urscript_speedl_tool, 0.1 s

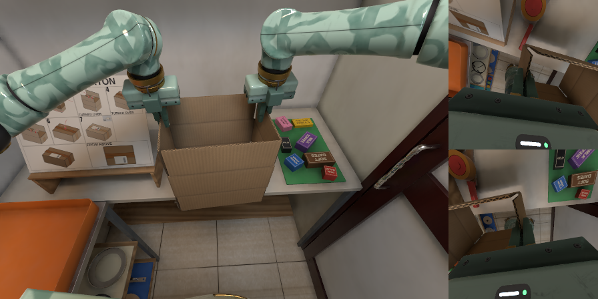R 105 340 420, -1 99 11, 98 -1 18, 3. L -157 335 391, -1 99 12, 99 -1 17, 3. Base. Head 5 49. Camera 672, 0 75 66, 100 0 0

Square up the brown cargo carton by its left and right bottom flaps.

speedl(in_tool([0.000, 0.000, 0.000, 0.00, 0.00, 0.00]), a=5) # right
rq_move(254) # right
speedl(in_tool([0.000, 0.000, 0.000, 0.00, 0.00, 0.00]), a=5) # left
rq_move(255) # left
set_base([0.099, -0.187, -0.04])
set_head([0.00, 0.00])
